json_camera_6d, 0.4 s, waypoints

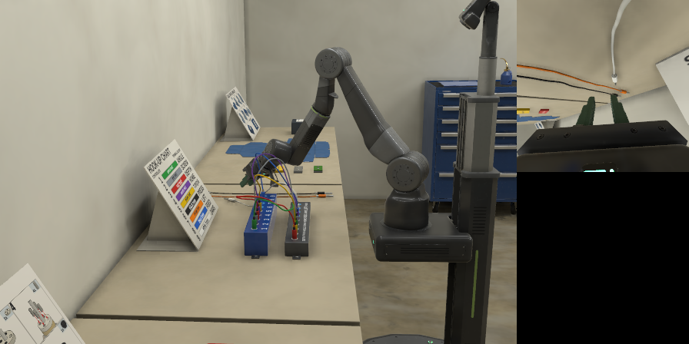R -44 42 2285, -50 51 70, -76 13 -64, 28. Base. Camera 1487, -2 -97 -25
{"arm": {"position": [-0.044, 0.042, 2.285], "rotation": [0.417, 0.848, -0.327, -0.760, 0.128, -0.638], "gripper": 0.028}, "base": [0.000, 0.000, 0.000]}

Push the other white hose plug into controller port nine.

{"arm": {"position": [-0.086, 0.074, 2.293], "rotation": [0.505, 0.836, -0.216, -0.649, 0.202, -0.734], "gripper": 0.028}, "base": [0.000, 0.000, 0.000]}
